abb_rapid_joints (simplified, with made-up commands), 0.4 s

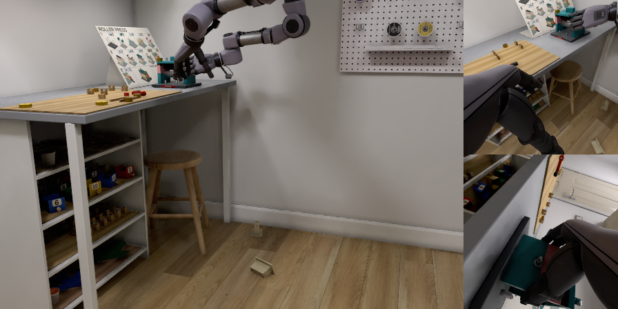R joints -14 7 98 78 -33 -153, 471 -192 859, 93 -9 -35, 11 99 4, 63, tips 16 0 125, 24 84 125, 5 73 124, -13 77 121, -38 95 107. L joints -55 14 135 38 -46 -8, 159 200 890, -11 -40 -91, -98 21 3, 96, tips 15 12 123, 26 -105 124, 5 -106 125, -16 -106 122, -40 -102 103. Torso joints 655. Base. Camera -693 1508 998, 47 -85 -24, -88 -48 -1
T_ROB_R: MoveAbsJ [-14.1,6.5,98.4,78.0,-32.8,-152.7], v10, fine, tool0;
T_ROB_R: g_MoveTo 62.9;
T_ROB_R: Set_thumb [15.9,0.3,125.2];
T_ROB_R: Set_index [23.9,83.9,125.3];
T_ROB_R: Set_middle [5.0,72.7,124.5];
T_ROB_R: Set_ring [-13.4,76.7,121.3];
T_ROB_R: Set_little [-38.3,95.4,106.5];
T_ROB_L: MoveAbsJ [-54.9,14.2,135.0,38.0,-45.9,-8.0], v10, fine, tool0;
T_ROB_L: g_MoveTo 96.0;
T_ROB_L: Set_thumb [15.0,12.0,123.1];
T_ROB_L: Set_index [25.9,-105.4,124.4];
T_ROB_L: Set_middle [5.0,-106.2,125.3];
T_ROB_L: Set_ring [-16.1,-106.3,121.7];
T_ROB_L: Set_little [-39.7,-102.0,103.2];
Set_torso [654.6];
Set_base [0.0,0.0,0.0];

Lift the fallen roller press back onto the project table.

T_ROB_R: MoveAbsJ [-14.3,6.2,99.3,75.8,-33.0,-151.0], v30, fine, tool0;
T_ROB_R: g_MoveTo 48.5;
T_ROB_R: Set_thumb [8.2,43.2,121.2];
T_ROB_R: Set_index [22.8,63.9,123.3];
T_ROB_R: Set_middle [5.0,63.6,121.7];
T_ROB_R: Set_ring [-12.4,71.3,120.9];
T_ROB_R: Set_little [-38.2,92.2,107.6];
T_ROB_L: MoveAbsJ [-54.7,14.1,134.9,38.0,-46.1,-8.1], v10, fine, tool0;
Set_base [0.1,0.0,0.0];
